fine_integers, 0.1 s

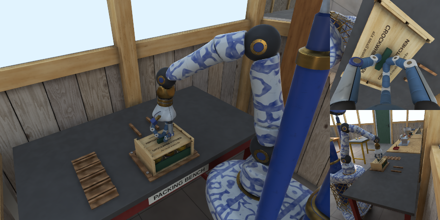R 384 206 100, -2 13 -99, 100 4 -1, 7, tips 0 -17 146, 5 7 142, -5 7 142. Base. Camera -235 567 660, 73 -45 -52, -54 -84 -5
38354,20591,10017,-21057,-21927,-1224,731,0,-1698,14567,514,741,14158,-547,710,14206,0,0,0

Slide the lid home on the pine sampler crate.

38341,20550,9945,-21065,-21930,-1241,509,0,-1798,14567,518,742,14160,-551,711,14209,-5,19,1
